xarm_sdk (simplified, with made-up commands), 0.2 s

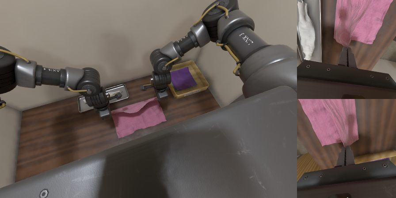R 425 -200 120, 4 -4 -100, 100 -1 4, 2. L 425 96 122, 4 3 -100, -100 1 -4, 2. Base. Camera 110 -21 791, 43 -16 -89, -34 -94 0
right.set_servo_cartesian([424.9, -199.9, 119.8, 177.5, 2.5, 89.1])
right.set_gripper_position(14)
left.set_servo_cartesian([424.8, 96.1, 121.7, -177.6, 1.5, -90.6])
left.set_gripper_position(13)
base.move(0.0, 0.0, 0.0)

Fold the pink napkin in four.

right.set_servo_cartesian([412.7, -201.5, 111.7, 176.2, 2.4, 89.1])
right.set_gripper_position(22)
left.set_servo_cartesian([411.7, 94.9, 113.7, -176.5, 1.6, -90.6])
left.set_gripper_position(21)
